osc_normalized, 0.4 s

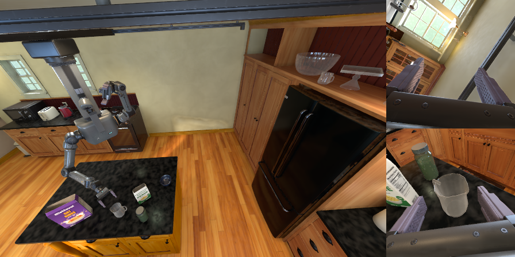R 621 -250 158, 90 14 -41, 16 -99 0, 94. L 604 73 1050, 89 -45 3, 15 38 91, 94. Base. Camera 1606 -105 1367, -58 56 -59, 71 70 -5

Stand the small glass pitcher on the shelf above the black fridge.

[-0.076, -0.014, -0.276, 0.000, 0.000, 0.000, -1.00, 0.000, 0.000, 0.000, 0.000, 0.000, 0.000, -1.00, 0.000, 0.000, 0.000]
